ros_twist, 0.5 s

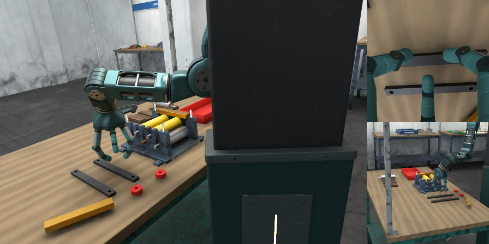R 128 407 53, 0 0 -100, -93 -37 1, 43, tips 0 -32 151, 28 16 152, -22 13 151. Base. Camera -551 96 411, 92 13 -36, 10 -99 -9

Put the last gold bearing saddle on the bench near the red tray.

twist: {linear: {x: 0.126, y: -0.087, z: 0.131}, angular: {x: 0.00, y: -0.01, z: -0.67}}
gripper: {position: 0.049}
thumb: {thumb_x: 0.000, thumb_y: -0.003, thumb_z: 0.002}
index: {index_x: 0.000, index_y: 0.000, index_z: 0.000}
middle: {middle_x: -0.002, middle_y: 0.001, middle_z: 0.002}
cmd_vel: {linear: {x: 0.000, y: 0.000}, angular: {z: 0.000}}
